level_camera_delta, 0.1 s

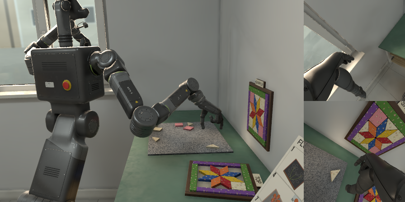R 266 395 1092, 1 100 0, 99 -1 -15, 44, tips 15 6 125, 15 88 126, 6 44 74, -10 40 66, -21 39 59. L -429 48 1608, 0 100 0, -39 0 -92, 96, tips 15 12 123, 21 -106 124, 4 -106 125, -13 -107 122, -28 -104 102. Base. Camera 527, -1 23 97, 100 4 0

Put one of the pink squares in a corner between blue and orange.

R484504568501497501499t500500500i500500500m500500500r500500500l499500500 L500500500500500500500 B500500500
